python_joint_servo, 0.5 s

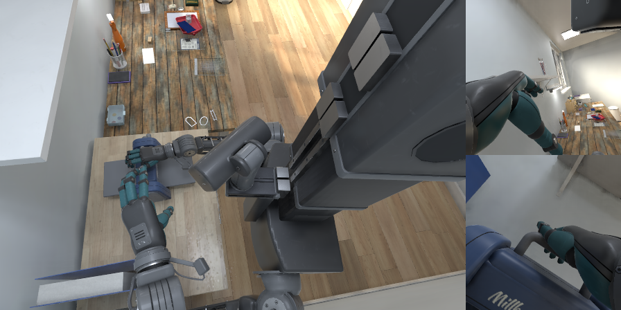R joints -13 26 0 129 30 -26 -2, 528 -222 1001, 72 24 -65, 62 20 76, 0, tips 62 98 78, 23 78 104, 5 80 111, -13 75 105. L joints 60 12 -10 132 74 -84 37, 346 5 1394, 4 -78 -63, -50 53 -68, 96, tips 15 12 123, 21 -106 124, 4 -106 125, -13 -107 122. Torso joints 440. Base. Camera 217 179 1935, -7 -45 -89, -100 0 8
right.servo_j([-0.232, 0.453, 0.002, 2.256, 0.520, -0.451, -0.033])
right.gripper.move(0.000)
right.move_thumb(0.062, 0.098, 0.078)
right.move_index(0.023, 0.078, 0.104)
right.move_middle(0.005, 0.080, 0.111)
right.move_ring(-0.013, 0.075, 0.105)
left.servo_j([1.050, 0.210, -0.182, 2.300, 1.296, -1.460, 0.642])
left.gripper.move(0.096)
left.move_thumb(0.015, 0.012, 0.123)
left.move_index(0.021, -0.106, 0.124)
left.move_middle(0.004, -0.106, 0.125)
left.move_ring(-0.013, -0.107, 0.122)
torso.move(0.440)
base.move(0.000, 0.000, 0.000)

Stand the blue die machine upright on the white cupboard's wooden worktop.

right.servo_j([-0.275, 0.471, 0.024, 2.285, 0.531, -0.443, -0.030])
right.move_thumb(0.067, 0.092, 0.082)
right.move_index(0.023, 0.080, 0.104)
right.move_middle(0.005, 0.085, 0.111)
right.move_ring(-0.013, 0.078, 0.106)
left.servo_j([1.054, 0.210, -0.181, 2.299, 1.297, -1.462, 0.644])
